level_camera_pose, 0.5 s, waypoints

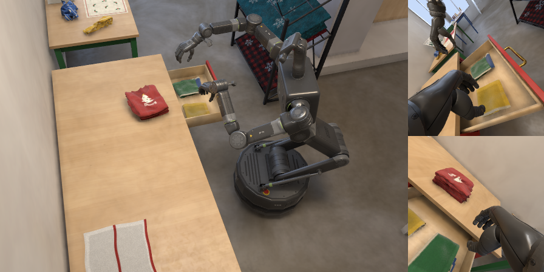R -34 1483 1754, -19 98 -10, -87 -21 -44, 42, tips 15 18 125, 21 75 126, 4 75 125, -13 76 122, -27 77 109. L 115 1544 1516, -10 99 2, 40 6 -91, 43, tips 15 -17 124, 21 -76 126, 4 -76 126, -13 -76 122, -28 -78 110. Base. Camera 2383, 5 78 62, 100 -6 0
R491871689481598490413479456042t500500500i500500500m500500500r500500500l500500500 L529886629490599502540506409043t500500500i500500500m500500500r500500500l500500500 B500500500

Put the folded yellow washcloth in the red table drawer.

R490870695482598489415479452042i500499500l500499500 L528901640489599498531501405044l500501500
